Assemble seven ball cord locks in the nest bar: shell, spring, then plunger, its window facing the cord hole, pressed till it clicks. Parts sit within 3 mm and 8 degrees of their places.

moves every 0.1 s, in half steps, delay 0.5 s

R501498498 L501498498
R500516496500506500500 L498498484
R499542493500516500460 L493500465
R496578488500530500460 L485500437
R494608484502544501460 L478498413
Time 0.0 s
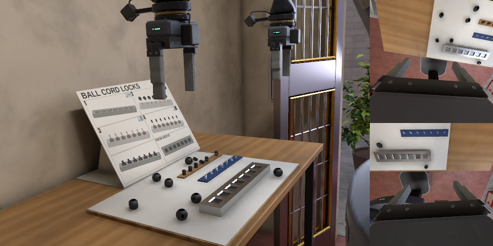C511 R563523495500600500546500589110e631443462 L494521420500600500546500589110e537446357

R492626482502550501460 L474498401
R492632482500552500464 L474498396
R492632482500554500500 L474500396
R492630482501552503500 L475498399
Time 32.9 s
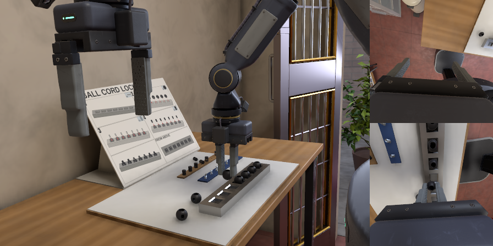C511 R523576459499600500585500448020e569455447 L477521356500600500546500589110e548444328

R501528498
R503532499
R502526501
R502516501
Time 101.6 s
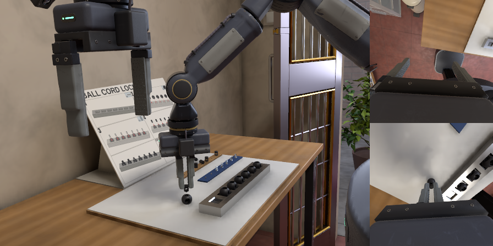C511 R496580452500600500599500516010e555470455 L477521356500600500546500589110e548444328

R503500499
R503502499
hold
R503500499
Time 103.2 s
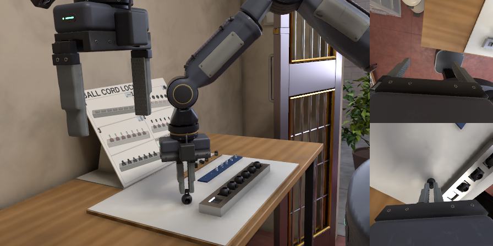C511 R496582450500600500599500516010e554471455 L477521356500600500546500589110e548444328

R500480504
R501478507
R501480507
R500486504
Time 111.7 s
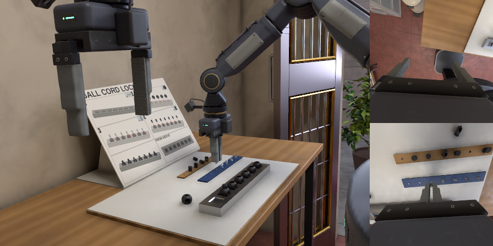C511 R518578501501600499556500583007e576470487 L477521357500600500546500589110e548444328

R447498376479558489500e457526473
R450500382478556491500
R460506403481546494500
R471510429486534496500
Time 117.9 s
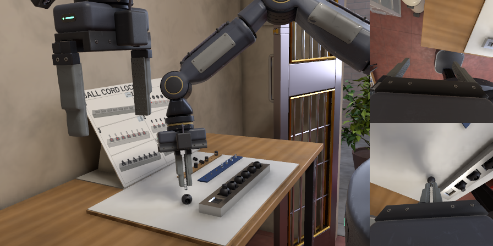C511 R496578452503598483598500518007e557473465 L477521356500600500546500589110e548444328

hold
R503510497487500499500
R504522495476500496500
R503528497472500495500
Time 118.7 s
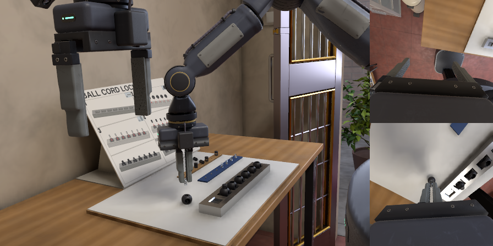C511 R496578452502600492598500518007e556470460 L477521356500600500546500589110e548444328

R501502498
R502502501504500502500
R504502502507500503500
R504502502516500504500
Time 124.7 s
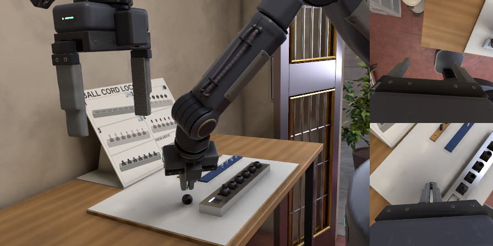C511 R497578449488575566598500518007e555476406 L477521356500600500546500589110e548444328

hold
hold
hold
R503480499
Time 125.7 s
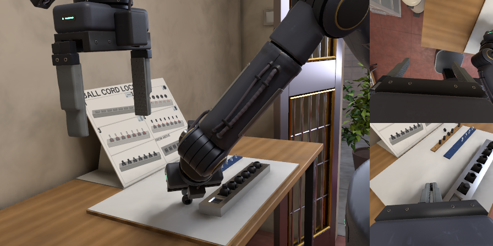C511 R497578448486562577598500518007e557482395 L477521356500600500546500589110e548444328

R557500519455454477500
R554498520457454473500
R554498522458454470500
R555498523462454467500
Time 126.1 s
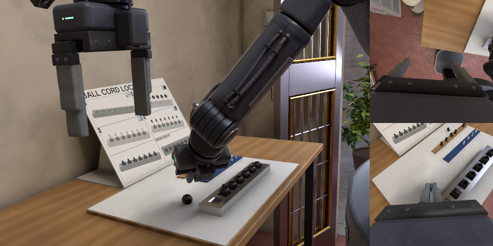C511 R502573451479575563594499534007e563465408 L477521356500600500546500589110e548444328

R552498520465456464500
R543500516472464469500
R532506511480474476500
R519506506489486485500
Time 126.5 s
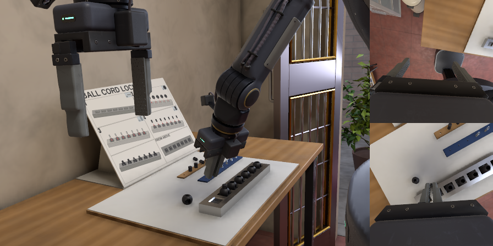C511 R513574455478593528578499563007e571453445 L477521356500600500546500589110e548444328

hold
R503500499499500497508
R503500499500500500500
hold
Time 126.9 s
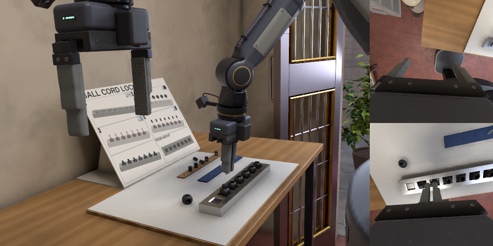C511 R523574459495600503557500582006e576457468 L477521357500600500546500589110e548444328

hold
hold
hold
R500512500
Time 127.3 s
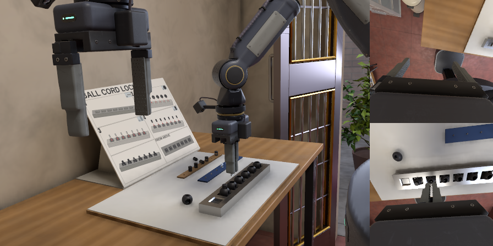C511 R524574459500600500553500585006e576458470 L477521356500600500546500589110e548444328

R500526500
R499530502
R502522501502500501500
R502512501
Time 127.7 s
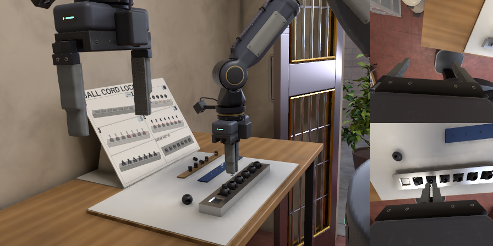C511 R524574459500600500553500585006e576458470 L477521356500600500546500589110e548444328

R503504499500500500513
hold
hold
hold
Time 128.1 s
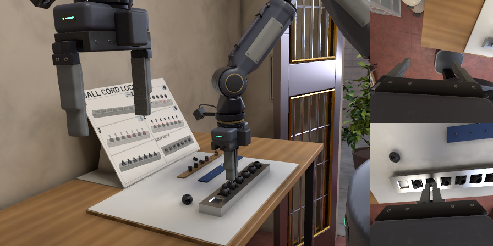C511 R524580460500600500553500585006e572460469 L477521356500600500546500589110e548444328

hold
hold
hold
hold
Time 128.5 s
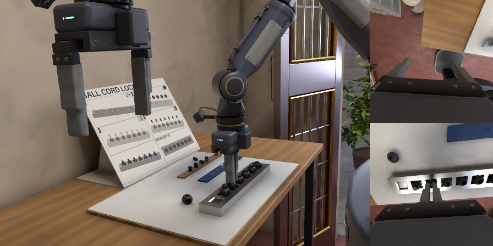C511 R524580459500600500553500585006e572461469 L477521356500600500546500589110e548444328

R502480501
R500462500501502503500
R489460495507510509500
R473474491513524516515
R456488486522538526500
R442496483532550533500
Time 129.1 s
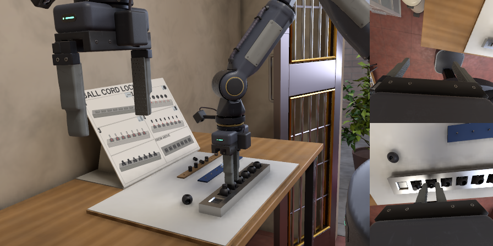C511 R524580459501600500553500585019e572460469 L477521356500600500546500589110e548444328

R435498479538556533500
R435498479542556530500e447524326
R434498481545556527500
R435502484546554524500
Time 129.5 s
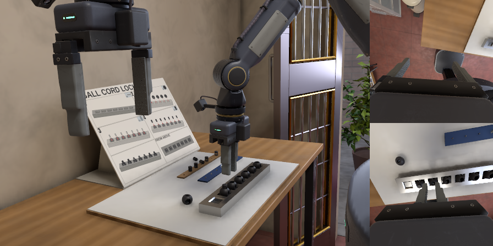C511 R520574459493599507563499578019e574455461 L477521356500600500546500589110e548444328

R446522484541546517500
R462542488530534510500
R482534497517518505500
hold
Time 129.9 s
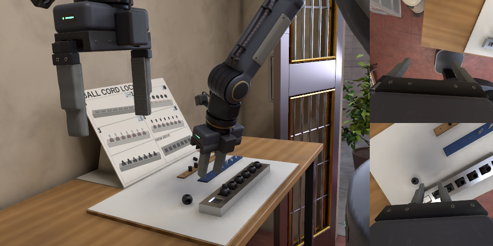C511 R507574454480590538588499548034e563459427 L477521356500600500546500589110e548444328

hold
hold
R503504499498506499500
R504510500498512499500
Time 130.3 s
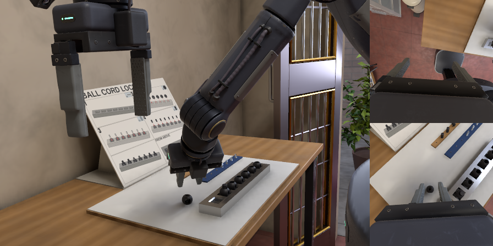C511 R496579452488575565598500519034e554476408 L477521356500600500546500589110e548444328

R504520502500510500500
R504530502
R504530502500502500500
R502524501
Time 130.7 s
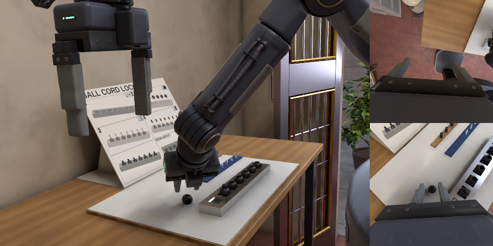C511 R496580451488574566598500518034e554477407 L477521356500600500546500589110e548444328

R500514500
R502506501
hold
hold
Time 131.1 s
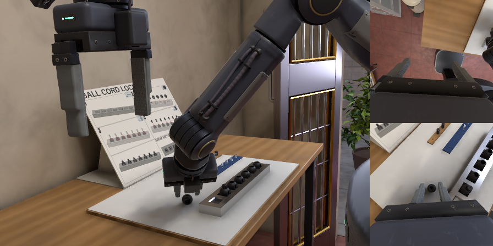C511 R496585452492574566599500512034e551481407 L477521356500600500546500589110e548444328

R502500501499500502485
hold
hold
hold
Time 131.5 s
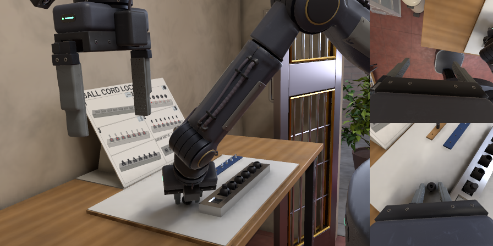C511 R496587452492574566599500512034e550483407 L477521356500600500546500589110e548444328

hold
hold
hold
R502498501500500500493
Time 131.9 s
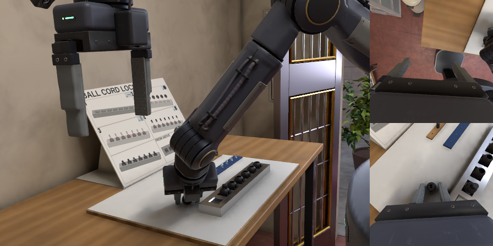C511 R496588452492575566599500512034e550483406 L477521356500600500546500589110e548444328

R502498501500500500504
hold
hold
hold
hold
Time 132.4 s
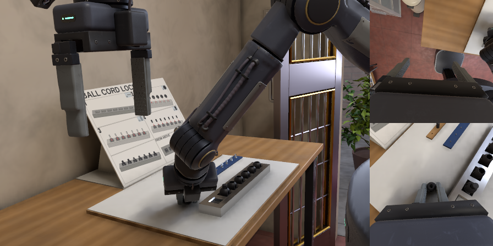C511 R496588452492575566599500512025e550483406 L477521356500600500546500589110e548444328

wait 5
R504494502
R504490502
R502486501
R503486499
R503482499
R502480501
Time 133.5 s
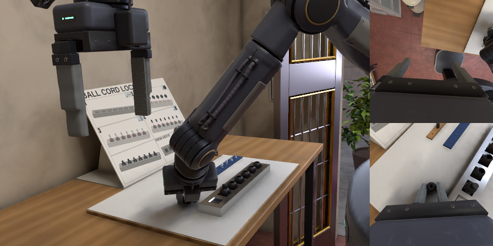C511 R496587452492575566599500512025e550483407 L477521356500600500546500589110e548444328

R502480501
R502482501
R502484501
R502490501
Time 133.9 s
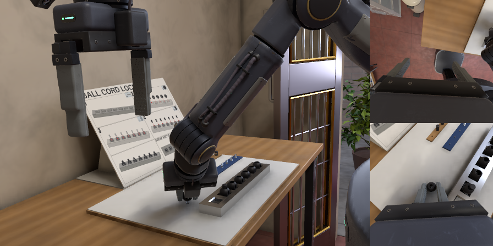C511 R496584451492575566599500512025e551481407 L477521356500600500546500589110e548444328

hold
hold
R506484492487496499500
R508472480474492496500
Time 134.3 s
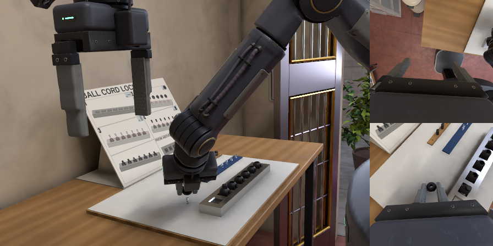C511 R496581451492575566599500512025e553478407 L477521356500600500546500589110e548444328

R513476469457488493500
R517494459446486490500
R519500454438486487500
R517498453439484485500
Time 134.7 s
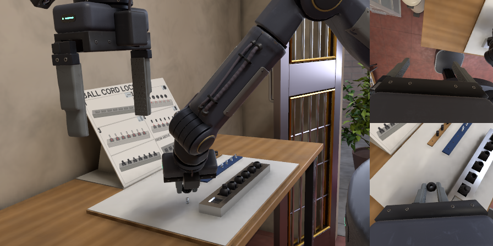C511 R496580451492576564599500513025e553476409 L477521356500600500546500589110e548444328

R515498452440484484500
R518498451439484481500
R518500451439484481500
R517498453439484479500
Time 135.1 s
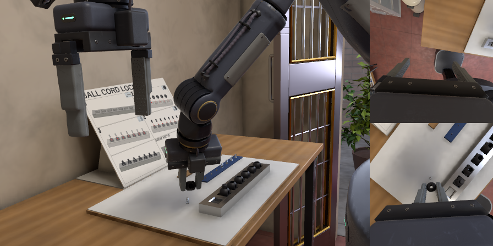C511 R499577443493594532597500522025e557465429 L477521356500600500546500589110e548444328

R518498451440484477500
R518498451439484475500
R518500451442484474500
R517504453444484473500
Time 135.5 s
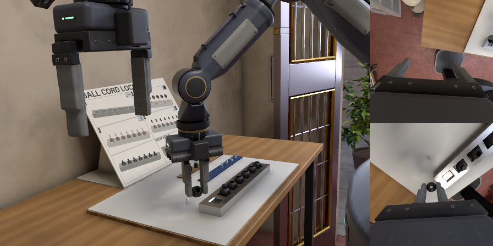C511 R502577433504599491594499534025e557467453 L477521356500600500546500589110e548444328

R514518460455486477500
R511534472466490482500e468594519
R507540483481494488500
R504534495
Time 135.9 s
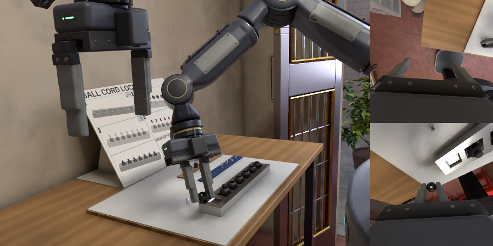C511 R506577423524585453589500545025e553481469 L477521356500600500546500589110e548444328

R503526499
R504520502
R502512501
R502506501501500503510
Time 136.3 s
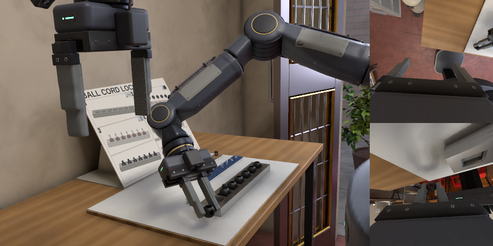C511 R507583416539566436586500552025e546499473 L477521356500600500546500589110e548444328

hold
R502498501500500500500
hold
hold
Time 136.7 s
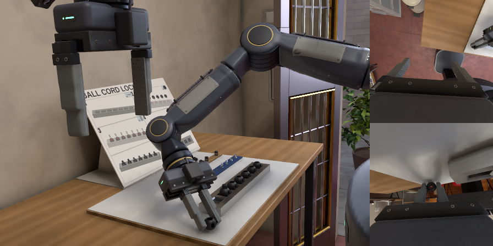C511 R508587416539566436586500552025e545502473 L477521356500600500546500589110e548444328

hold
R504498502502500501500
R504498502510500506500
R502498501521500513500
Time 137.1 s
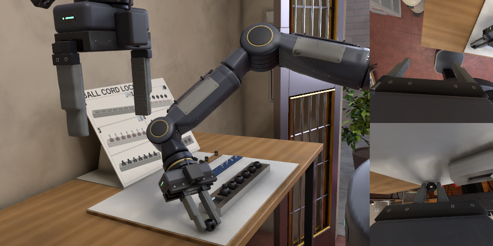C511 R507587416539567436586500552035e545502473 L477521356500600500546500589110e548444328

R500496500535500521500
R500496500545500527500
R502494501548500531500
R501496503550500531500
R501496503552500530500
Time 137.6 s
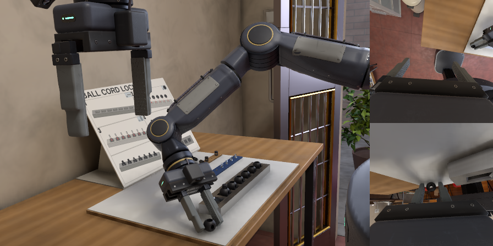C511 R508587417537571439586500552035e546497471 L477521356500600500546500589110e548444328

R500494500551500530500
R502494501539500525500
R502496501529500519500
R501498503516500509500
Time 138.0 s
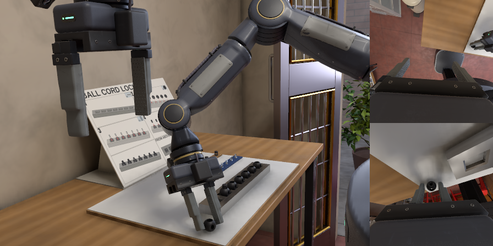C511 R507587417521591464586500552035e550479459 L477521356500600500546500589110e548444328

R502498501506500502500
hold
hold
R502502501
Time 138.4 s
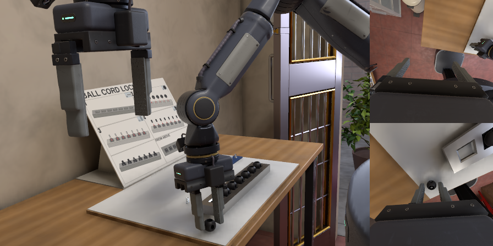C511 R507586417503600495586500551035e554468440 L477521356500600500546500589110e548444328

R503506503500500500485
hold
hold
hold
